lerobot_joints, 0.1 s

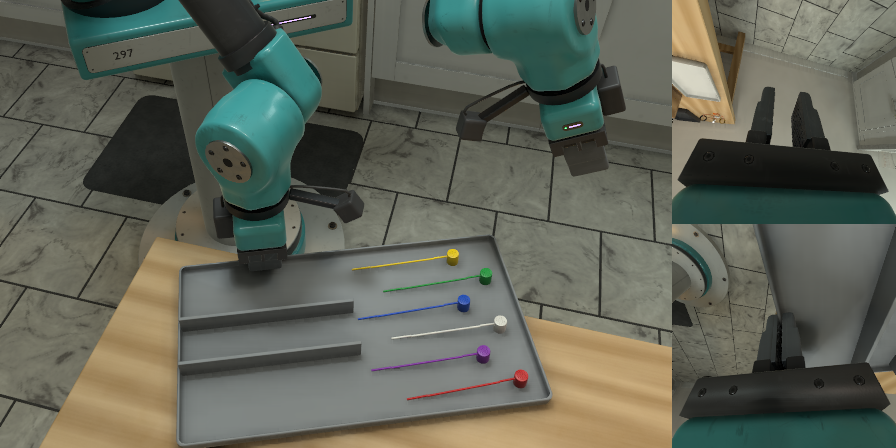R joints -17 54 98 -32 38 -33, 655 -67 17, 0 0 -100, 98 -21 0, 3. L joints -7 45 93 -61 54 111, 737 277 149, 18 41 -89, -89 45 2, 22. Camera 1149 -158 659, -61 22 -76, 34 94 0
{"right_j1.pos": -17.1, "right_j2.pos": 54.3, "right_j3.pos": 98.0, "right_j4.pos": -32.0, "right_j5.pos": 38.1, "right_j6.pos": -33.5, "right_grip.pos": 3, "left_j1.pos": -6.7, "left_j2.pos": 44.7, "left_j3.pos": 93.1, "left_j4.pos": -61.0, "left_j5.pos": 54.2, "left_j6.pos": 110.6, "left_grip.pos": 23}

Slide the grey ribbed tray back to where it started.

{"right_j1.pos": -17.5, "right_j2.pos": 55.2, "right_j3.pos": 96.2, "right_j4.pos": -31.4, "right_j5.pos": 39.2, "right_j6.pos": -30.1, "right_grip.pos": 0, "left_j1.pos": -6.7, "left_j2.pos": 44.7, "left_j3.pos": 93.1, "left_j4.pos": -61.0, "left_j5.pos": 54.2, "left_j6.pos": 110.6, "left_grip.pos": 23}
